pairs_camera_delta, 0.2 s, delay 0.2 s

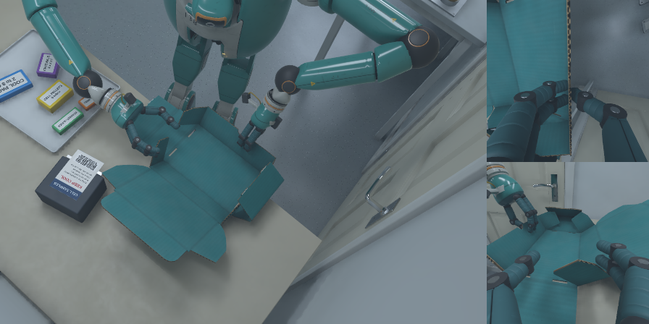R -206 -64 1137, 81 58 10, -45 72 -52, 80, tips 0 -49 145, 12 48 147, -12 48 147. L 10 -49 1217, -44 65 62, 52 -38 76, 0, tips 0 9 144, 12 -6 146, -12 -4 146. Base. Camera 1963, 17 -42 -89

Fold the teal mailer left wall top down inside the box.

R: position x=+5 y=-4 z=+4 rotation rx=+0.7 ry=+0.6 rz=+0.5 grip=+1 thumb thumb_x=+0 thumb_y=+1 thumb_z=+0 index index_x=+0 index_y=+0 index_z=+0 middle middle_x=+0 middle_y=+0 middle_z=+0 | L: position x=+0 y=+0 z=+0 rotation rx=+0.0 ry=+0.1 rz=+0.1 thumb thumb_x=+0 thumb_y=-20 thumb_z=-10 index index_x=+0 index_y=+16 index_z=-9 middle middle_x=+0 middle_y=+16 middle_z=-9
